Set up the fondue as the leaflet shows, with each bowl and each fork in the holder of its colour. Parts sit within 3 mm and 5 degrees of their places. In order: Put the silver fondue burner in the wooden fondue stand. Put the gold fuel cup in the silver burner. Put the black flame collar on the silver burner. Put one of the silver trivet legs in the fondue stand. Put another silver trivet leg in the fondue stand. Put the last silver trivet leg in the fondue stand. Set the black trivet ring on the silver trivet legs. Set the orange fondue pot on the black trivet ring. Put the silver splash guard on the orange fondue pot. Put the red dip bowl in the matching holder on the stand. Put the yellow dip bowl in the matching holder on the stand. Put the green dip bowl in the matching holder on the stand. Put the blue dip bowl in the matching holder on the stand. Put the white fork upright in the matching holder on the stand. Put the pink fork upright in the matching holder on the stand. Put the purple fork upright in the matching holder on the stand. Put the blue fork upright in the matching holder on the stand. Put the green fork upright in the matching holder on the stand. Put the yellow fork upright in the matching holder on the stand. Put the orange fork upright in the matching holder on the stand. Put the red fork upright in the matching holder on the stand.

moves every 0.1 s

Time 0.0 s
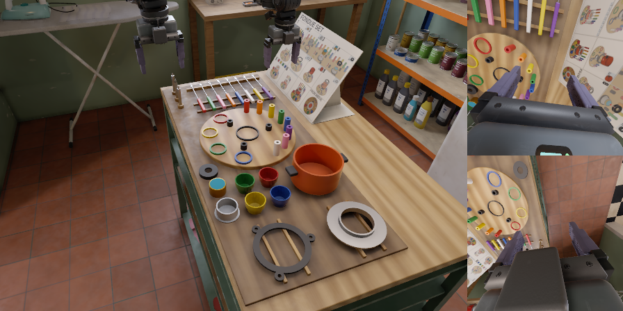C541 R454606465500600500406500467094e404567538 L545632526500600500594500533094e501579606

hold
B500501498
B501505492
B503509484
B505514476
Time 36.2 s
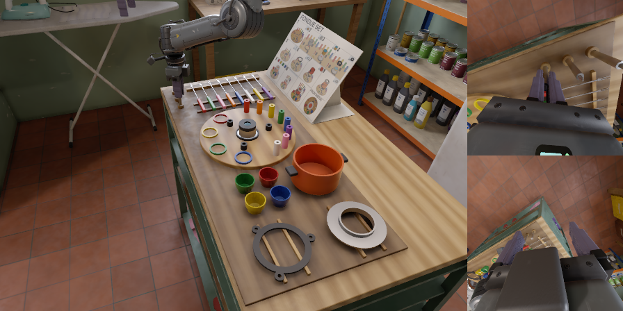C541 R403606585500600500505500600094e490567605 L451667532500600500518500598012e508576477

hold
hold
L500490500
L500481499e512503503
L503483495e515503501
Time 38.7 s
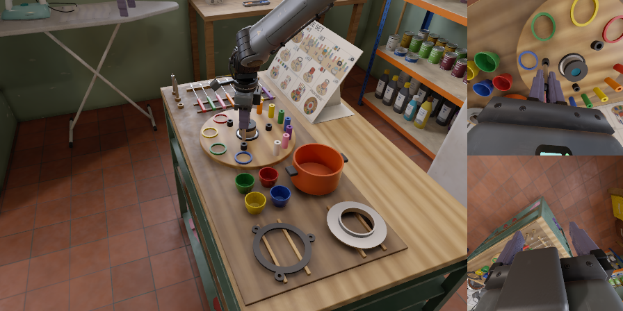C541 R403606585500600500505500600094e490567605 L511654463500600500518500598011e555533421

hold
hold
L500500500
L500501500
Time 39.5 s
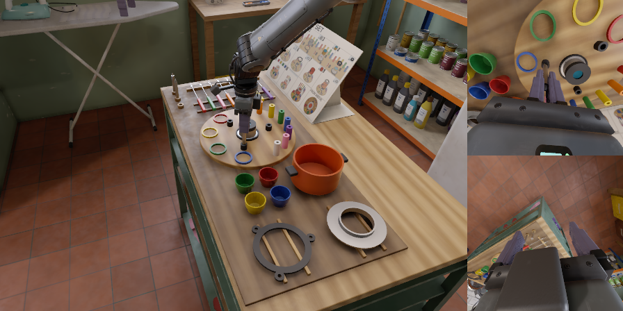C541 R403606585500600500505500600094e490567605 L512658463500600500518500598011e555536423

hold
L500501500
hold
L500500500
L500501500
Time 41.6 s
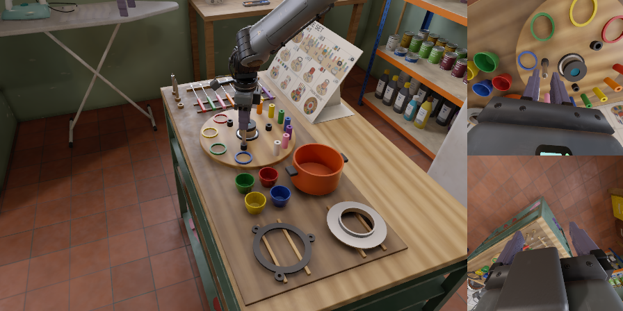C541 R403606585500600500505500600094e490567605 L511652463500600500518500598024e555533420

L485490520
L474497533
L467500541
L462502547
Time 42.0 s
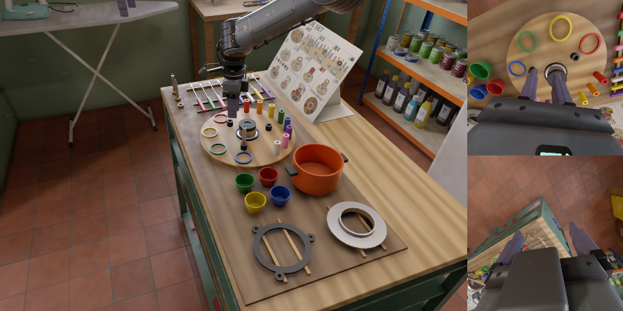C541 R403606585500600500505500600094e490567605 L501649476500600500518500598030e552544427

L460502551e482555546
L459502552e477553553
L459503552e472546555
L458503551
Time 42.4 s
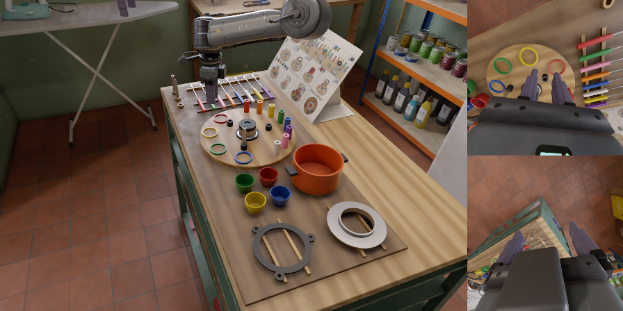C541 R403606585500600500505500600094e490567605 L483650498500600500519500598030e542567449

L458503552
L459503552
L459503552
L460503551
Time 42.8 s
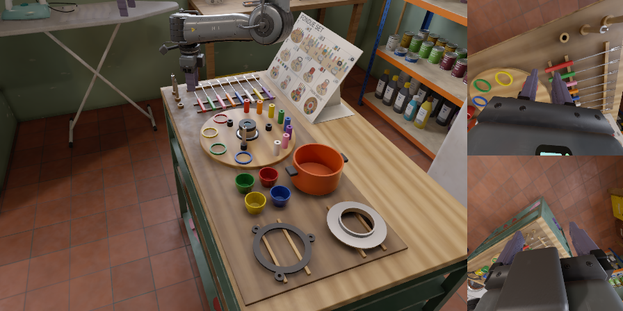C541 R403606585500600500505500600094e490567605 L464652522500600500519500598030e524577471

L461502548
L467501541
L473501534e472497525
L482502523
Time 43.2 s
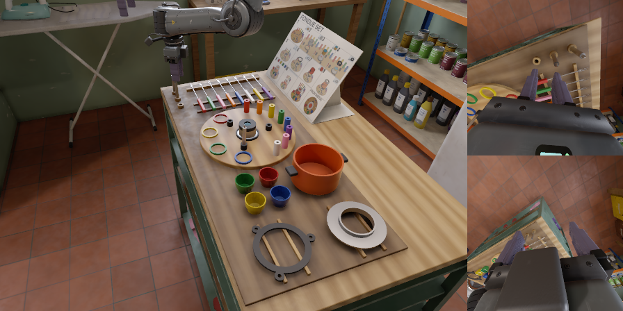C541 R402606585500600500505500600094e490567605 L449652540500600500519500598030e508577485

L490501513
L495500505
hold
hold
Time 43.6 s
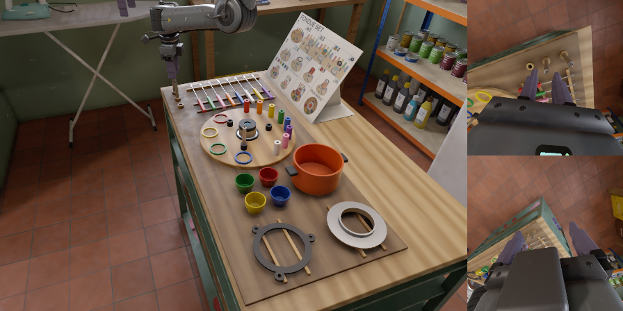C541 R403606585500600500505500600094e490567605 L446652544500600500519500598030e504576487

hold
L501510501
L502520503
L502523502
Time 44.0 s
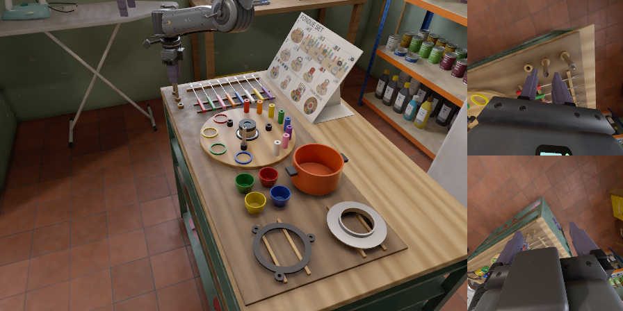C541 R403606585500600500505500600094e490567605 L447658545500600500519500598030e502576486

L501522501
L500521500
L499518500
L500510500
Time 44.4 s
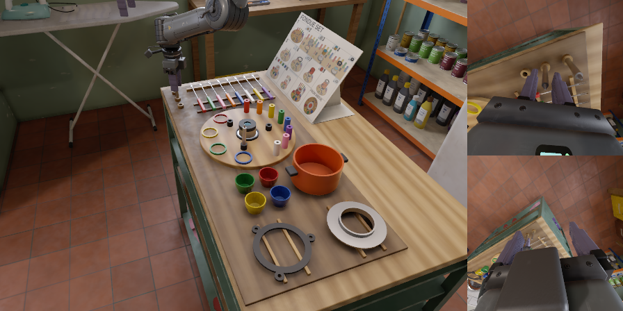C541 R402606585500600500505500600094e490567605 L447667545500600500519500598030e498574486

L500503500
hold
L500500500500499500470
hold
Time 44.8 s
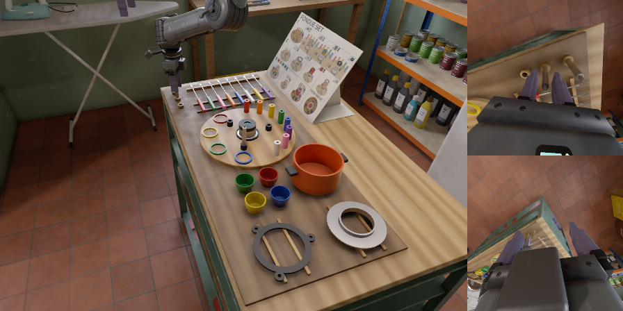C541 R403606585500600500505500600094e490567605 L447667545500600500518500598030e498574486

hold
hold
hold
hold
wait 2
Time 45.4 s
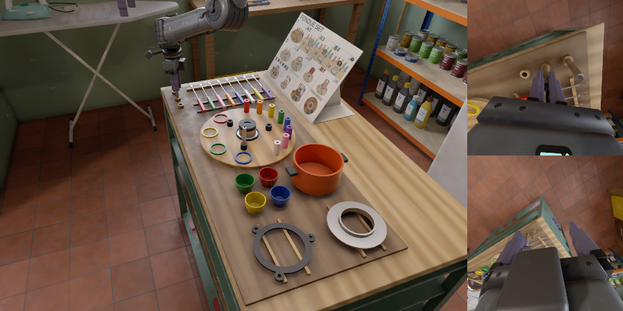C541 R403606585500600500505500600094e490567605 L447667545500600500518500598011e498574486

L500490500
L501481500
L504483497
L510489493
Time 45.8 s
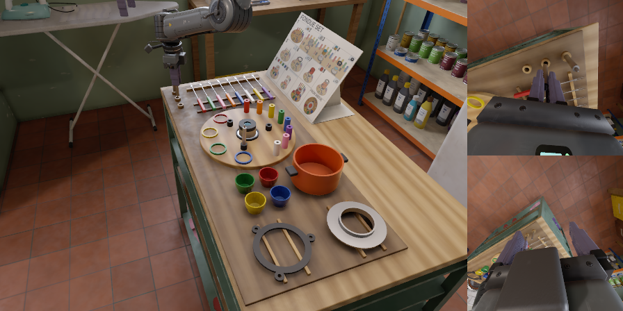C541 R402606585500600500505500600094e490567605 L448661544500600500518500598011e501575485

L520492487
L530495481e531505480
L540496474
L548495470
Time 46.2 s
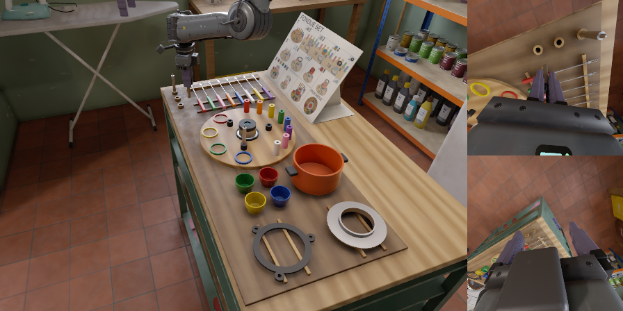C541 R403606585500600500505500600094e490567605 L463658535500600500518500598011e513577476

L551495467
L553495466
L553495466e535483455
L553495466e530477452
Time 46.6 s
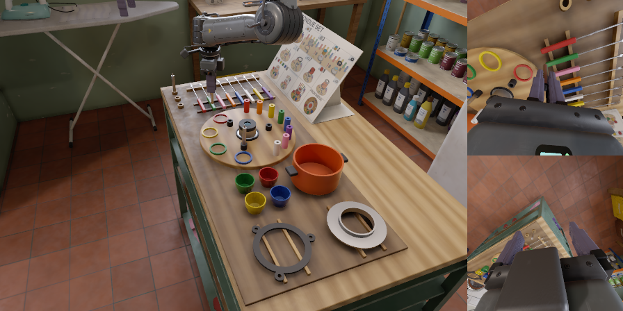C541 R403606585500600500505500600094e490567605 L486656520500600500518500598011e530572456

L552495466e520471449
L552494466e512465449
L552494467e506461451
L553495467e501459456
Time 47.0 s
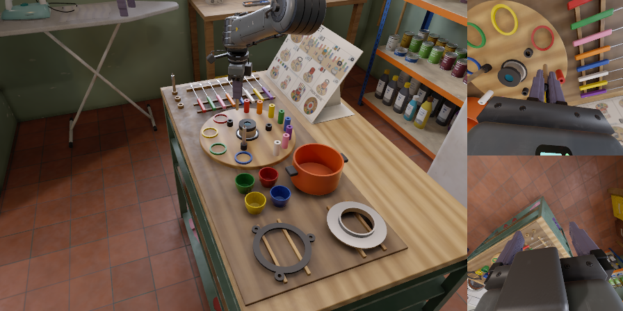C541 R403606585500600500505500600094e490567605 L509653505500600500518500598011e536557434

L551495467e500461463
L549495468e501465471
L541495473e503473480
L532497479500500500500
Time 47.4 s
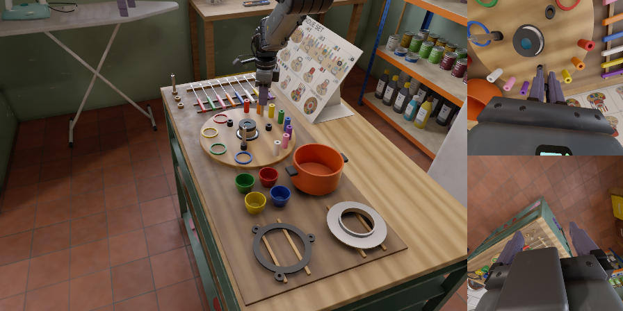C541 R403606585500600500505500600094e490567605 L530651492500600500518500598011e537542421

L520501487
L512504492
L505507497
L501509499
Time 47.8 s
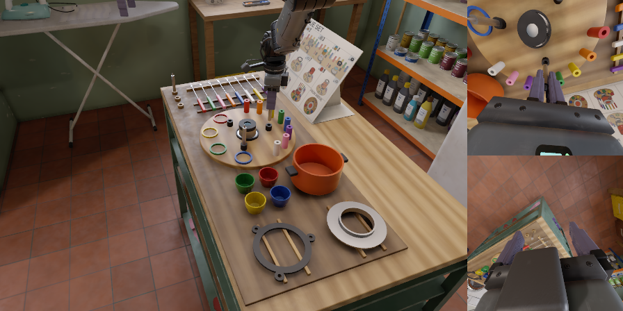C541 R403606585500600500505500600094e490567605 L534653489500600500518500598011e538540420

L499506501
L499502501
hold
hold
L500505499
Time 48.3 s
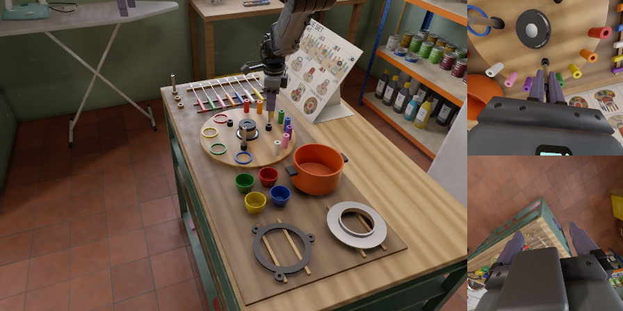C541 R403606585500600500505500600094e490567605 L534654489500600500518500598011e538541420

L500509499
L500510500
L500508500
L500505500
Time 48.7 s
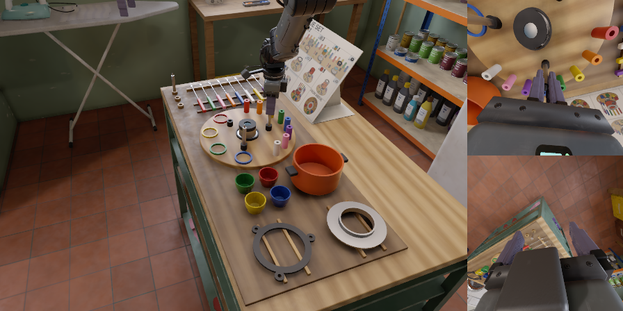C541 R403606585500600500505500600094e490567605 L534658489500600500518500598011e539543422

hold
hold
hold
L500504500
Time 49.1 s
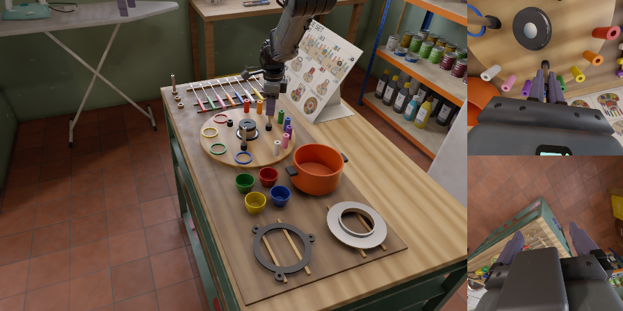C541 R403606585500600500505500600094e490567605 L534659489500600500518500598011e539543422

L500508500
L500509500
L500507500500500500513
L500504500
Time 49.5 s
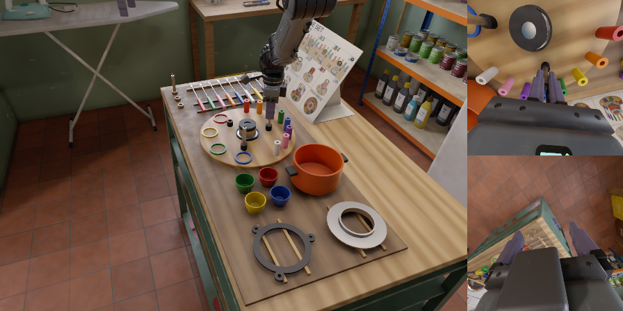C541 R403606585500600500505500600094e490567605 L534663489500600500518500598011e539545424

hold
hold
hold
hold
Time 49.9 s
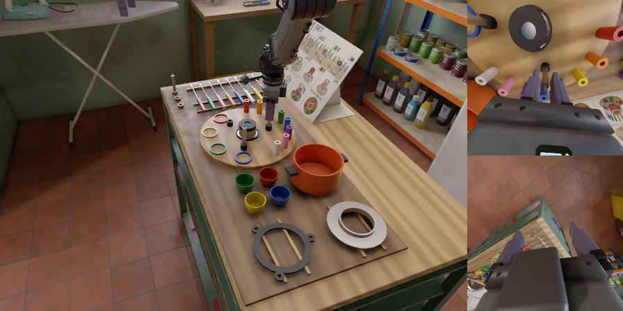C541 R403606585500600500505500600094e490567605 L534663489500600500518500598024e539545424

hold
hold
L500498499
L500489499
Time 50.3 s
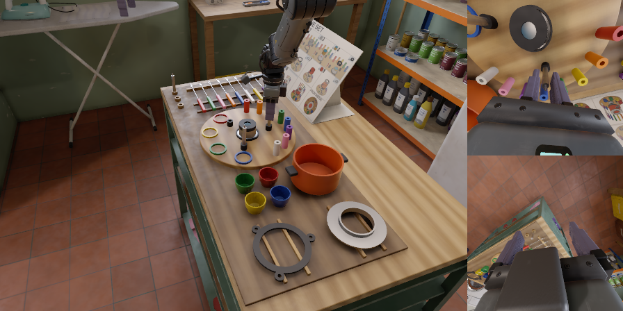C541 R403606585500600500505500600094e490567605 L534662489500600500518500598024e539545423

L500479500
L499473501
L497473502500501500506
L490481507500503500500
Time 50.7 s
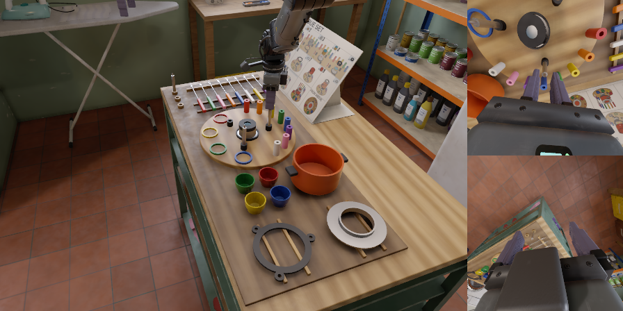C541 R403606585500600500505500600094e490567605 L534652489500600500518500598024e537539419

L482490513500506500500
L470496523500510500500
L461500530500513500500
L453502535500515500500
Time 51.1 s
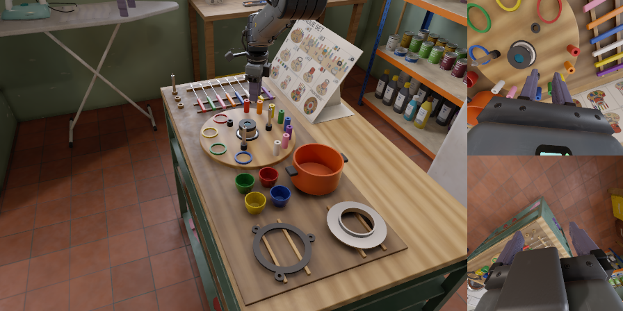C541 R403606585500600500505500600094e490567605 L519649500500600500535500594030e534545423

L450502537500516500500e497542537
L448502538500517500500e497545547
L449502538500517499500
L449502538500518499500
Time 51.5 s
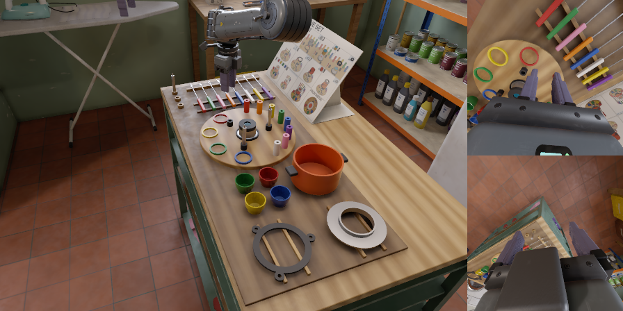C541 R403606585500600500505500600094e490567605 L496650517500600500557500582030e531564442

L449503539500518500500
L449503539500517500500
L449502538500517500500e461516552
L449502538500517500500e457508548
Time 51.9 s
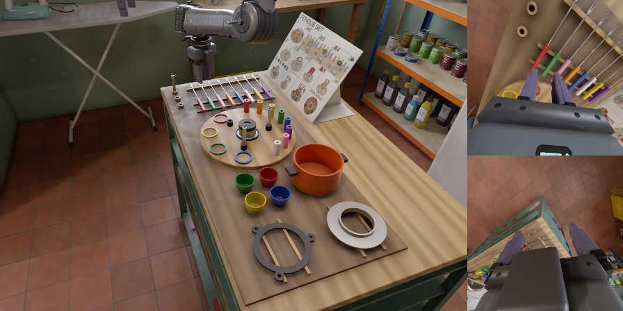C541 R403606585500600500505500600094e490567605 L473651534500600500577500564030e516575466

L449503538500517500500e451500543
L449502538500517500500e448493539
L451502536500516500500e451488537
L458502530500514500500
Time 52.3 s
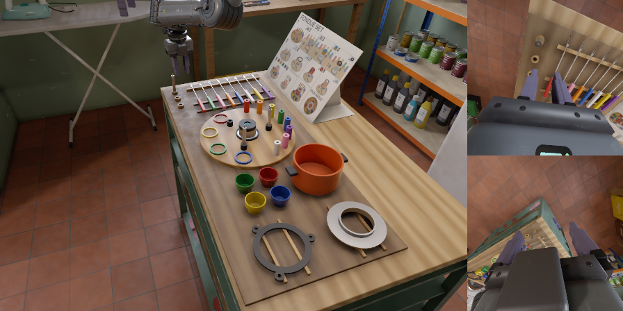C541 R402606585500600500505500600094e490567605 L451652550501600500590499543030e494573484

L467501524500511501500
L478501516500507501500
L487501509500504500500
L494500504
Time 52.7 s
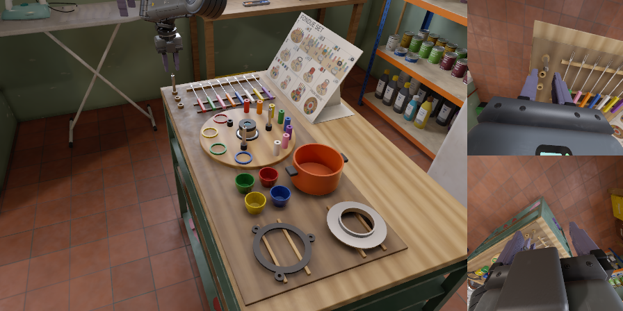C541 R403606585500600500505500600094e490567605 L442653557500600499594500534030e484568493

hold
hold
hold
L501510501
L502520502
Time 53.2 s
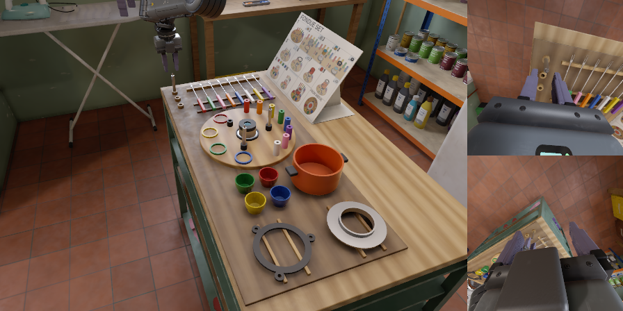C541 R402606585500600500505500600094e490567605 L442654557500600500594500534030e483567494

L502524502
L500523501
L499521500
L500518499
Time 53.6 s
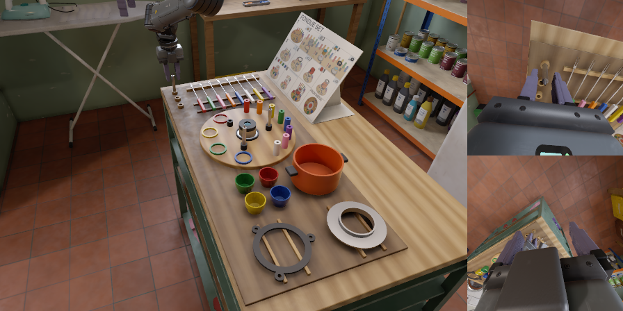C541 R403606585500600500505500600094e490567605 L442664558501600499594500534030e482567497

L501510500
hold
hold
L500500500500500500470
hold
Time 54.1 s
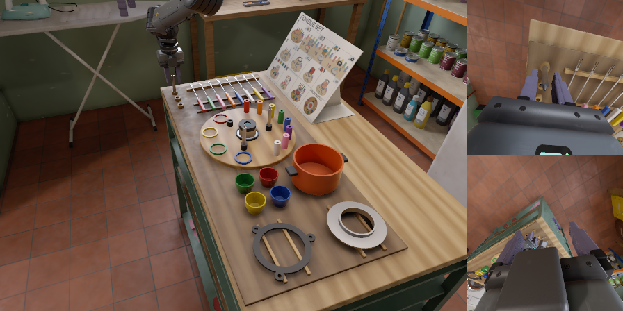C541 R403606585500600500505500600094e490567605 L443667557500600500594500534030e482566498

hold
hold
hold
hold
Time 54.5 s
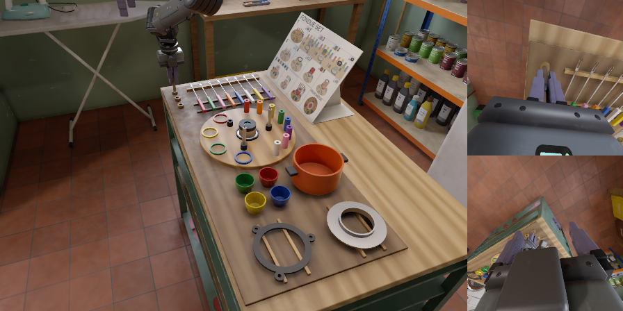C541 R403606585500600500505500600094e490567605 L443667558500600500594500534011e482566498

hold
hold
L500491500
L500482499e504503491
L503483496
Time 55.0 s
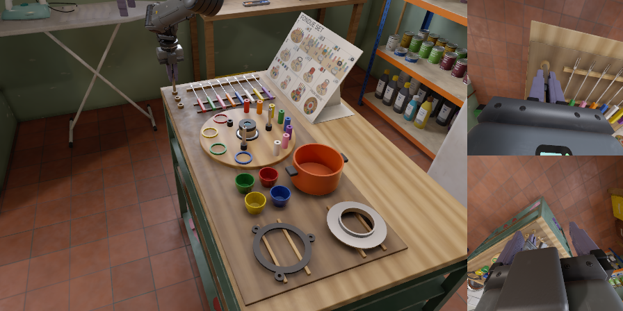C541 R402606585500600500505500600094e490567605 L443663558500600500594500534011e483567496

L507488492
L514492485
L522495476
L531495466
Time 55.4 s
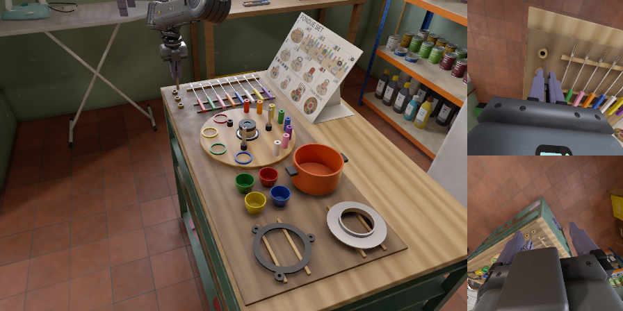C541 R402606585500600500505500600094e490567605 L447659553500600500594500534011e488570486

L536494460
L539494457e534504453
L541494456e535500453
L542494456e532494452
